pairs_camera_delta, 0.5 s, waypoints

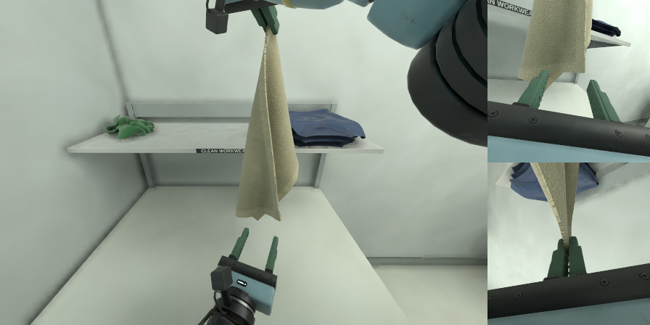R 56 -275 354, 46 2 89, -86 -23 46, 4. L 36 174 400, 36 -52 78, 93 16 -33, 59. Base. Head 0 26. Camera 1441, 0 -90 -44

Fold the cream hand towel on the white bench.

R: position x=+0 y=+0 z=+0 grip=+2 | L: position x=+9 y=-5 z=+1 rotation rx=-0.9 ry=-1.1 rz=-0.5 | base forward=+0 left=+0 turn_left=+0.0
